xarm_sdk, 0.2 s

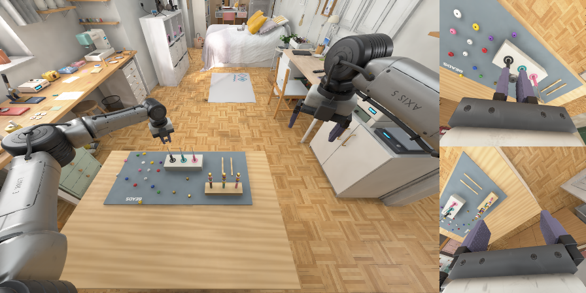R 624 -13 431, 0 0 -100, 0 -100 0, 94. L 516 533 184, 0 0 -100, 85 -52 0, 17. Base. Camera 227 41 701, 56 35 -75, 53 -85 0
right.set_servo_cartesian([623.8, -12.9, 430.8, -180.0, 0.0, 0.0])
right.set_gripper_position(850)
left.set_servo_cartesian([515.7, 532.5, 183.7, 179.9, -0.2, 58.5])
left.set_gripper_position(155)
base.move(0.0, 0.0, 0.0)

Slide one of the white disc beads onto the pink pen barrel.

right.set_servo_cartesian([623.7, -13.1, 430.7, -180.0, 0.0, 0.0])
left.set_servo_cartesian([531.3, 482.0, 193.3, 179.8, 0.2, 62.2])
left.set_gripper_position(111)
base.move(0.1, -0.1, 0.0)
